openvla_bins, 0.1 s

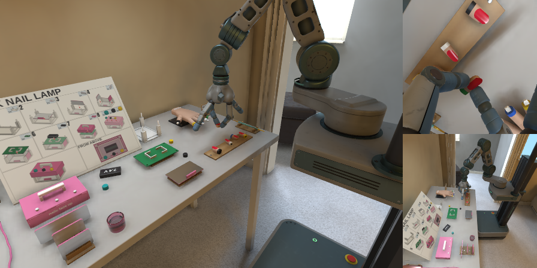R 74 -44 909, 2 90 44, -66 -32 68, 8, tips 0 -14 156, 125 0 137, 0 13 155, -126 0 136. Base. Camera 468, -3 -89 -46

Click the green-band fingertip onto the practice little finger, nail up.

129 124 135 128 91 110 0 128 128 128 128 128 128 128 128 128 128 128 128 128 128 128
